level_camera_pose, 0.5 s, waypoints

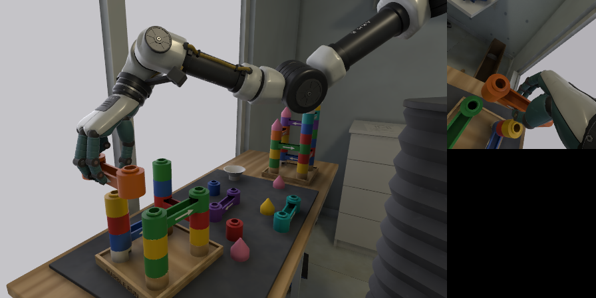R -198 170 438, 0 100 0, -59 0 -80, 26, tips 15 27 124, 23 68 125, 7 68 125, -10 42 56, -22 42 51. Base. Camera 410, 1 27 96, 100 -2 0
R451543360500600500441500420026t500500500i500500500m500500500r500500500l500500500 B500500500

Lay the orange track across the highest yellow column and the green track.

R454545361500600499441499420011t502517495i499489497m500492497r500501500
